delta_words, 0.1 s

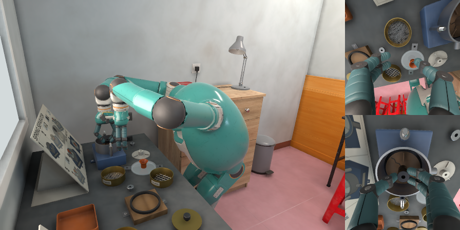R -310 461 954, 0 100 0, 85 0 52, 18, tips 0 -18 145, 12 17 146, -12 17 146. L -196 405 805, 1 100 0, -12 0 99, 50, tips 0 34 145, 12 -33 146, -12 -33 147. Base. Camera 1348, 1 33 95, 100 -2 0

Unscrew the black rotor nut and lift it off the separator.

R right 0 ccw 27 close 15t500514494i500489496m500491496 L right 0 close 1t500500500i500499500m500500500 B500500500
